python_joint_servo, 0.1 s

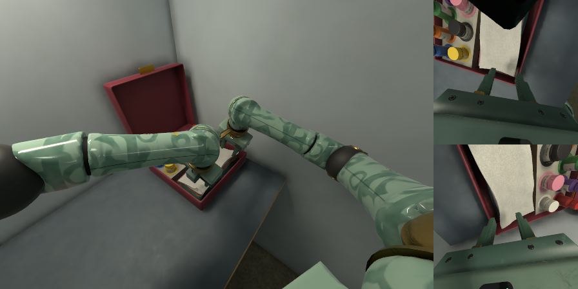R joints 56 44 -45 101 89 -114 -40, 551 -280 127, 30 1 -95, 85 45 27, 43. L joints 100 -11 -106 79 100 -85 56, 469 -134 129, 31 -5 -95, -86 -45 -26, 43. Torso joints 319. Camera 150 -36 565, 68 -32 -66, -43 -90 0
right.servo_j([0.972, 0.770, -0.781, 1.759, 1.560, -1.984, -0.703])
right.gripper.move(0.043)
left.servo_j([1.737, -0.191, -1.852, 1.379, 1.752, -1.484, 0.971])
left.gripper.move(0.043)
torso.move(0.319)

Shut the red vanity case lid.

right.servo_j([1.071, 0.734, -0.843, 1.715, 1.709, -2.128, -0.590])
right.gripper.move(0.046)
left.servo_j([1.751, -0.133, -1.805, 1.401, 1.843, -1.502, 0.906])
left.gripper.move(0.046)
